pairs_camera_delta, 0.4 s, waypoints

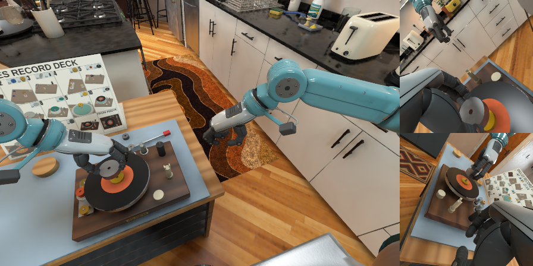R 65 33 489, 0 66 75, -100 -3 4, 10, tips 18 29 106, 18 65 107, 6 43 75. L -235 89 455, -1 66 75, -93 27 -25, 40, tips 15 -19 124, 24 -74 125, 6 -74 125. Base. Head -18 49. Camera 560, 0 -66 -75

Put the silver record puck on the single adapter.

R: position x=+0 y=+0 z=+0 grip=-1 thumb thumb_x=+0 thumb_y=-1 thumb_z=+0 index index_x=+0 index_y=+0 index_z=+0 middle middle_x=+0 middle_y=+0 middle_z=+0 | L: position x=+1 y=+9 z=+10 rotation rx=+0.1 ry=+0.1 rz=-0.1 grip=-15 thumb thumb_x=+2 thumb_y=-23 thumb_z=-6 index index_x=-1 index_y=+12 index_z=-3 middle middle_x=+0 middle_y=+12 middle_z=-4 | base forward=+0 left=+0 turn_left=+0.0
